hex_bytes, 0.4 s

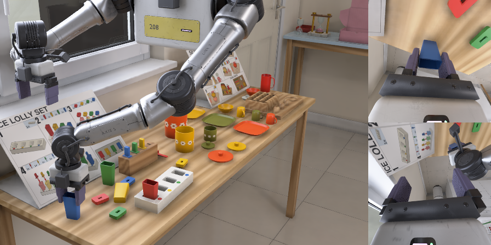R -405 412 1184, 0 100 0, 88 0 -48, 94. L -310 681 1086, 0 100 0, 96 0 -27, 44. Base. Camera 747, 1 38 93, 100 -1 0

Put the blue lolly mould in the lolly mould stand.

8008008008008008000008027FF776800800800AAF800800800
